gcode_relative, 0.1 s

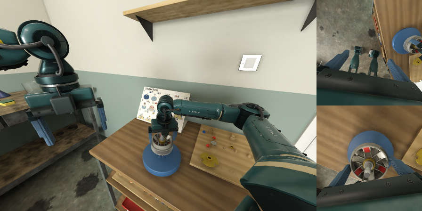R 459 -273 137, 16 -5 -99, -38 -93 -2, 109. L 416 23 332, 0 0 -100, 0 -100 0, 110. Base. Head -30 25. Camera 109 -46 517, 79 -45 -42, -50 -87 0

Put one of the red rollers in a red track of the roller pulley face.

T1 G91 G1 X-0.1 Y-0.5 Z16.0
